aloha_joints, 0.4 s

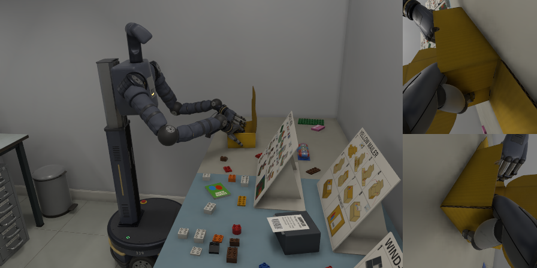R joints 46 38 -61 93 61 -40 -57, 600 -101 26, 60 -2 -80, 2 100 0, 3, tips 15 38 123, 20 56 124, 4 57 123, -12 57 121, -28 59 109. L joints 19 24 -25 97 52 -41 -92, 618 120 46, 85 0 -52, 0 100 -1, 0, tips 13 -46 121, 20 -57 125, 4 -57 126, -12 -56 122, -28 -54 109. Torso joints 683. Base. Camera 550 -1775 726, -9 93 -36, 100 8 -5
[0.328, 0.420, -0.430, 1.695, 0.899, -0.717, -1.608, 0.00, 0.013, -0.046, 0.121, 0.020, -0.057, 0.125, 0.004, -0.057, 0.126, -0.012, -0.056, 0.122, -0.028, -0.054, 0.109, 0.798, 0.662, -1.067, 1.622, 1.068, -0.698, -1.001, 0.03, 0.015, 0.038, 0.123, 0.020, 0.056, 0.124, 0.004, 0.057, 0.123, -0.012, 0.057, 0.121, -0.028, 0.059, 0.109, 0.683, 0.000, 0.000, 0.000]

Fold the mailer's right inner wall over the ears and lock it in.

[0.313, 0.425, -0.447, 1.654, 0.941, -0.654, -1.688, 0.00, 0.021, -0.078, 0.100, 0.020, -0.034, 0.115, 0.005, -0.045, 0.120, -0.012, -0.051, 0.120, -0.028, -0.053, 0.109, 0.815, 0.646, -1.081, 1.575, 1.138, -0.708, -1.059, 0.00, 0.020, 0.068, 0.108, 0.020, 0.044, 0.119, 0.004, 0.053, 0.121, -0.012, 0.055, 0.121, -0.028, 0.059, 0.109, 0.681, 0.000, 0.000, 0.000]
